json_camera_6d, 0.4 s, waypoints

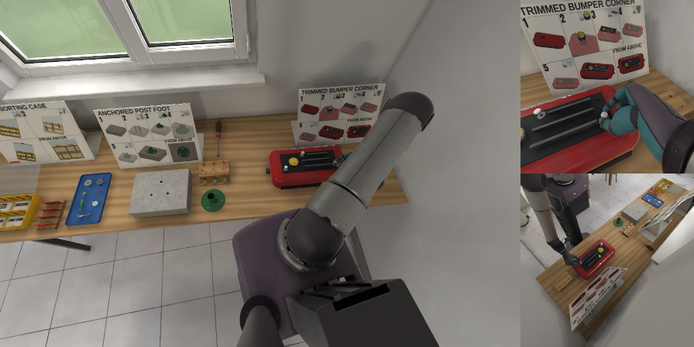R 361 -55 1001, -53 6 85, 54 -75 39, 4, tips 15 33 124, 16 59 125, 7 44 68, -10 41 60, -22 40 55. Base. Camera 956, 0 -47 -88
{"arm": {"position": [0.361, -0.055, 1.001], "rotation": [-0.658, -0.660, -0.363, 0.536, -0.749, 0.391], "gripper": 0.004, "thumb": [0.015, 0.033, 0.124], "index": [0.016, 0.059, 0.125], "middle": [0.007, 0.044, 0.068], "ring": [-0.010, 0.041, 0.060], "little": [-0.022, 0.040, 0.055]}, "base": [0.000, 0.000, 0.000]}

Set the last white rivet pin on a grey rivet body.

{"arm": {"position": [0.361, -0.055, 1.002], "rotation": [-0.658, -0.660, -0.363, 0.536, -0.749, 0.390], "gripper": 0.009, "thumb": [0.015, 0.028, 0.124], "index": [0.016, 0.064, 0.126], "middle": [0.007, 0.044, 0.069], "ring": [-0.010, 0.041, 0.060], "little": [-0.021, 0.039, 0.056]}, "base": [0.001, 0.000, 0.000]}
